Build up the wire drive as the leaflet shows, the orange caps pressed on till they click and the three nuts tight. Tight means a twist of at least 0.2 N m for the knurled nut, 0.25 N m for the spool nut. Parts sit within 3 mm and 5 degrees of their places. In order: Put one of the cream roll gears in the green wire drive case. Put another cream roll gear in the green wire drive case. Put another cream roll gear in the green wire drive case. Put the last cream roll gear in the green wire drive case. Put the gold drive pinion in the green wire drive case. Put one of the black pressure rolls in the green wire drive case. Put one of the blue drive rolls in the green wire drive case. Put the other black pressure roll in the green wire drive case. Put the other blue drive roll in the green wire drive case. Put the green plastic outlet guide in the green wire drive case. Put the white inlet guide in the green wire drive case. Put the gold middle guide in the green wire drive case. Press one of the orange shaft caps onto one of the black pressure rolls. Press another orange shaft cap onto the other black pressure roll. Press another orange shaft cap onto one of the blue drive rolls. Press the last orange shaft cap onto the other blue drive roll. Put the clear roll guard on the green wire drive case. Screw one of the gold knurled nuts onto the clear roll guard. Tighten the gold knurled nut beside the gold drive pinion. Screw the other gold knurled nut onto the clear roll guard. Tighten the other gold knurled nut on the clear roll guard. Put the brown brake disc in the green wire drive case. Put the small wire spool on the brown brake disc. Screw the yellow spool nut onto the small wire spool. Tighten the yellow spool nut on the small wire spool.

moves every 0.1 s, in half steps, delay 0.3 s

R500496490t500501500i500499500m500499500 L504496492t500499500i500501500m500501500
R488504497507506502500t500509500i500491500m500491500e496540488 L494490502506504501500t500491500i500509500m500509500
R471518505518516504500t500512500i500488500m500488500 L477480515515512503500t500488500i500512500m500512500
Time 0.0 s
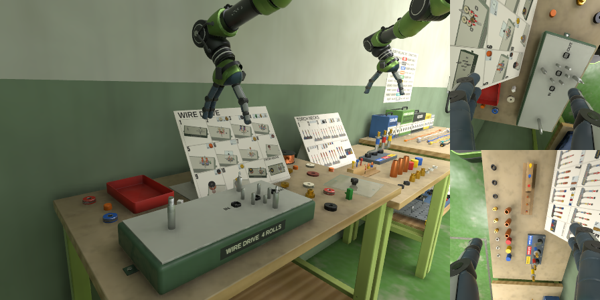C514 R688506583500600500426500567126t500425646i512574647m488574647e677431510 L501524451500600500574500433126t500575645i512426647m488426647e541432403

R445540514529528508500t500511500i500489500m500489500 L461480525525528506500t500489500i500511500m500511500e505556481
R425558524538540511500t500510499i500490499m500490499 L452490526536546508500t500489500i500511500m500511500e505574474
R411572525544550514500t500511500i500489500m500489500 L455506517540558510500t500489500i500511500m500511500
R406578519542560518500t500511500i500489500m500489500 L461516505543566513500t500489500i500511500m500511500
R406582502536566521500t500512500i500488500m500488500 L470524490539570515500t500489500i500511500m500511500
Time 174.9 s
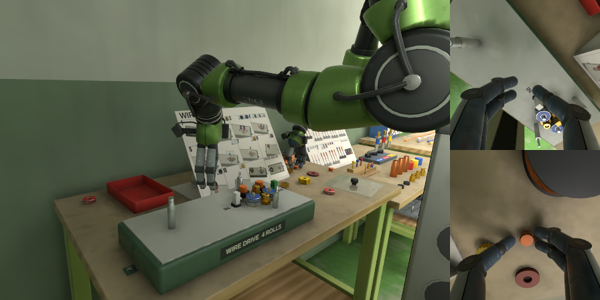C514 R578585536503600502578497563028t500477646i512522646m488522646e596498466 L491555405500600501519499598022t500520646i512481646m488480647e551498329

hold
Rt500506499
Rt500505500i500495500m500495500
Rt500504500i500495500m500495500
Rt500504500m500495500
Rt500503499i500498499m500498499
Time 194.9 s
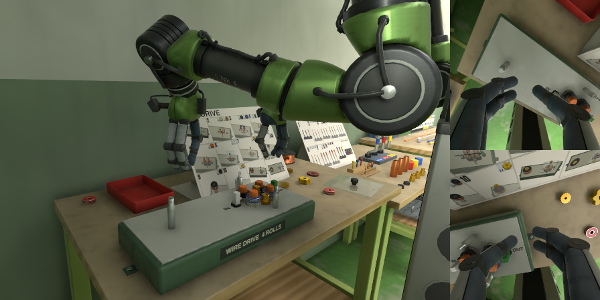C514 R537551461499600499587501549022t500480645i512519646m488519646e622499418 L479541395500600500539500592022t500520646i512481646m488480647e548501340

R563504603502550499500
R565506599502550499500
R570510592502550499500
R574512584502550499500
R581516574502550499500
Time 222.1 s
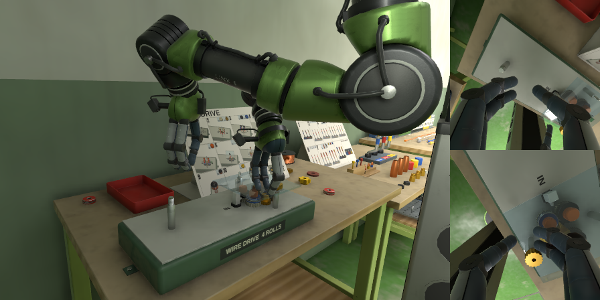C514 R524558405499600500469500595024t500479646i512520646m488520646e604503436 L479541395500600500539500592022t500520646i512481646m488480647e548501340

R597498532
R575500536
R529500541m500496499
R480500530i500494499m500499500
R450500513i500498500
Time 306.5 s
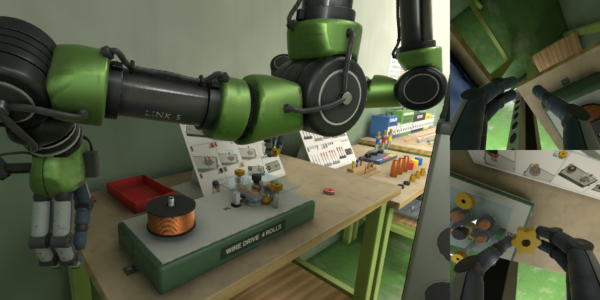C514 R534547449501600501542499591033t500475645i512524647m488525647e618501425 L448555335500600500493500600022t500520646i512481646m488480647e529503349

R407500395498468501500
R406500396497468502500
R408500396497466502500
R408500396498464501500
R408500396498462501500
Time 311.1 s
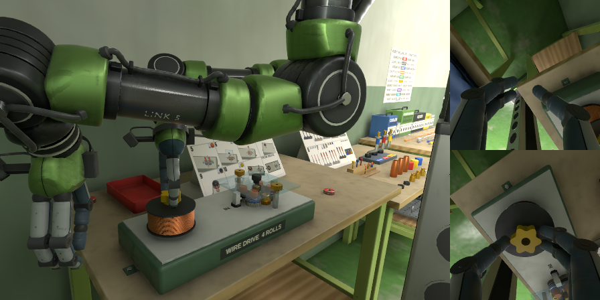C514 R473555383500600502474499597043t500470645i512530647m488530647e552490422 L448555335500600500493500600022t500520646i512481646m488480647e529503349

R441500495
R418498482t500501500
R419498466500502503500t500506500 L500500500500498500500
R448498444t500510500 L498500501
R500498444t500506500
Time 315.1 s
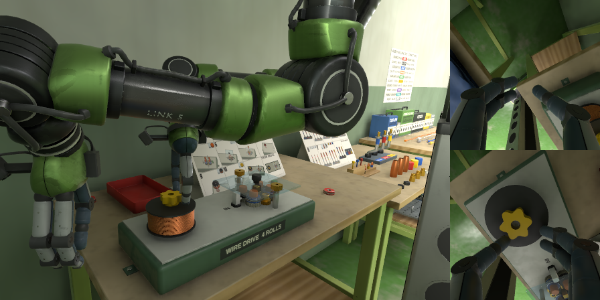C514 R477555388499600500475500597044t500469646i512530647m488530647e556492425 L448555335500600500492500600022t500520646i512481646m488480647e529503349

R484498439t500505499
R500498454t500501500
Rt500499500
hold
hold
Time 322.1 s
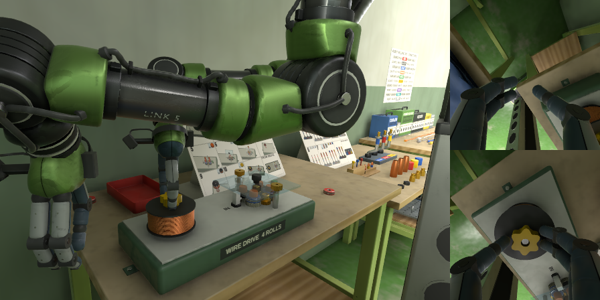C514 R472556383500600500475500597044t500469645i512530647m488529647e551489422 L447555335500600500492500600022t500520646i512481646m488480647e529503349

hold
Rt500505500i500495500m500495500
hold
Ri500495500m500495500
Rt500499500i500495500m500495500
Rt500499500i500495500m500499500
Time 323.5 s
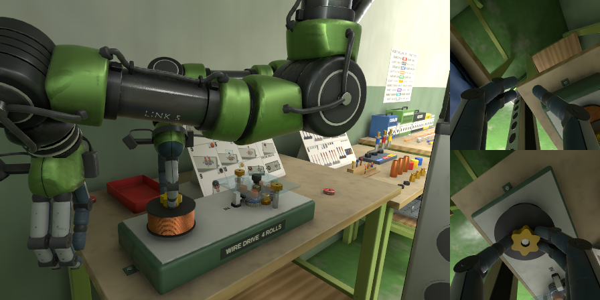C514 R472556383500600500475500597032t500474645i512523647m488524646e551489422 L448555335500600500492500600022t500520646i512481646m488480647e529503349

R503496500500538500500t500523491i500481493m500481493
R503496500500542500500t500524491m500480493
R503496500500542500500
R503496500500538500500
R503496500500530500500
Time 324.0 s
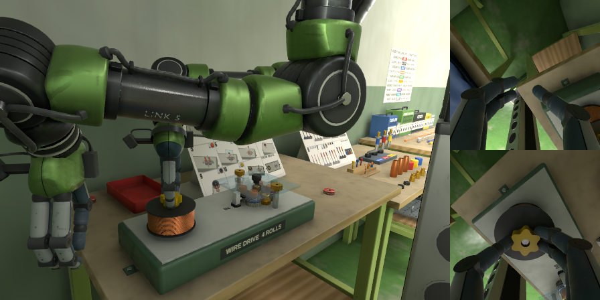C514 R472556383500600500488500599031t500475645i512522646m488523646e553491423 L448555335500600500492500600022t500520646i512481646m488480647e529503349

R503496500498522501500
R503498500500498500500
hold
hold
hold
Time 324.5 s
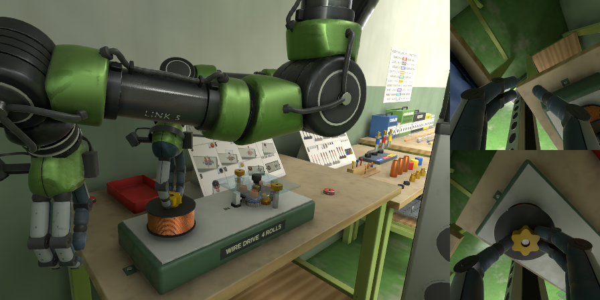C514 R472556383501600500511500599031t500475645i512522646m488524646e557493424 L448555335500600500492500600022t500520646i512481646m488480647e529503349

hold
Rt500519493i500484495m500484495
Rt500507498i500494498m500494498
R503496500t500499500i500501500m500501500
Rt500498500i500502500m500502500
Rt500497500i500503500m500503500
Rt500496500i500504500m500504500
Rt500489500i500513500m500512500
Rt500491500i500511500m500510500
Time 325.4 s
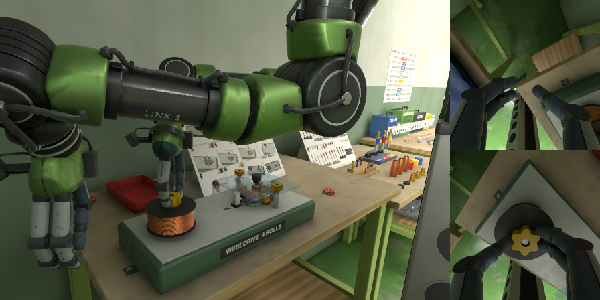C514 R472556383501600501508499600035t500473645i512524647m488525647e556492423 L448555335500600500492500600022t500520646i512481646m488480647e529503349

hold
hold
hold
Rt500500501
R503494500
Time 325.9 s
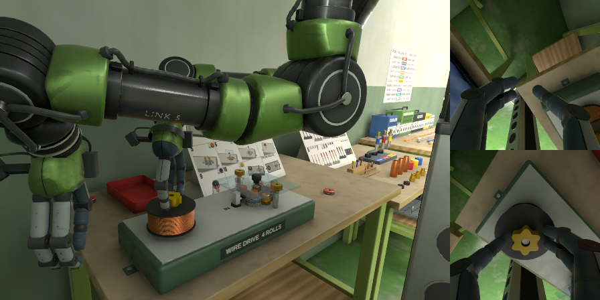C514 R472556383501600501508499600056t500463645i512536647m488536647e556492423 L448555335500600500492500600022t500520646i512481646m488480647e529503349

R503474500498502501500
R505454506498506501500
R512448536500512503500
R524458575500518503500
R532470609500520500500
R537478628500520500500
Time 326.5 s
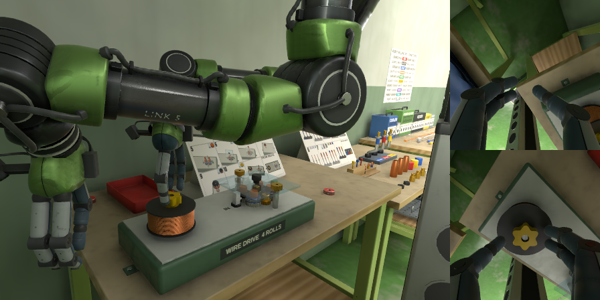C514 R472551384500600500510500600058t500462646i512537647m488537647e557493424 L448555335500600500492500600022t500520646i512481646m488480647e529503349

R537482635500520500500
R537484635500520500500
R537484635502520499500
R537484635502520499500
R537484635502520499500
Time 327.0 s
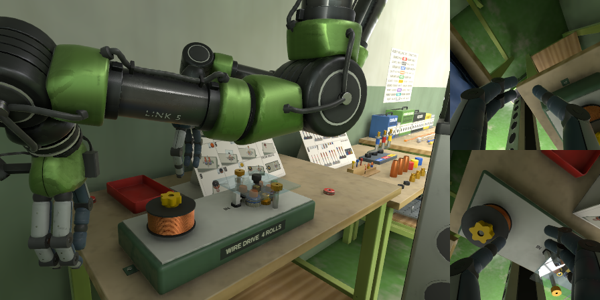C514 R478546407499600499524501597058t500462646i512537647m488537647e568498431 L448555335500600500492500600022t500520646i512481646m488480647e529503349

R537484635502520499500
R538486632502520499500
R535486625502518499500
R527490595502518499500
R519492561502518499500
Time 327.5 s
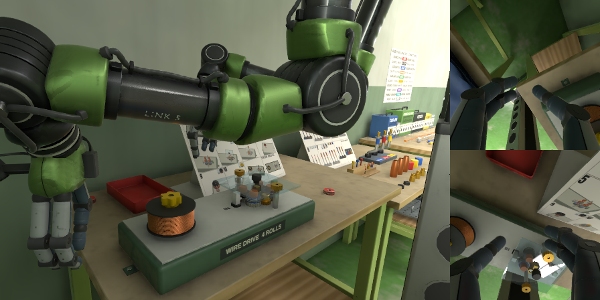C514 R486543435500600499537501593058t500462646i512537647m488537647e577501438 L448555335500600500492500600022t500520646i512481646m488480647e529503349

R510496530
hold
hold
R503498500
hold
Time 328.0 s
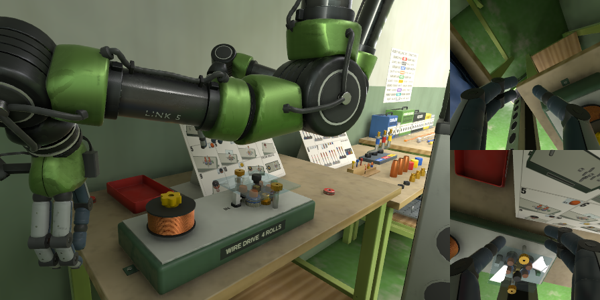C514 R490541450500600500548500588058t500462646i512537647m488537647e580501441 L448555335500600500492500600022t500520646i512481646m488480647e529503349

hold
hold
hold
R504498499
hold
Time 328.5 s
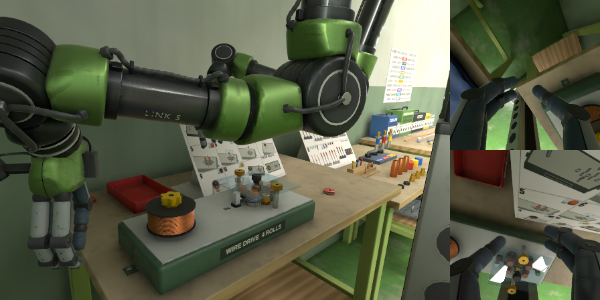C514 R490541451500600500548500588058t500462646i512537647m488537647e580501441 L448555335500600500492500600022t500520646i512481646m488480647e529503349

hold
hold
hold
hold
hold
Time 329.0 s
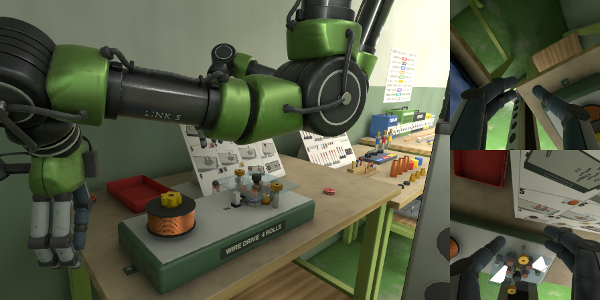C514 R490541451500600500548500588058t500462646i512537647m488537647e580501441 L448555335500600500492500600022t500520646i512481646m488480647e529503349

done
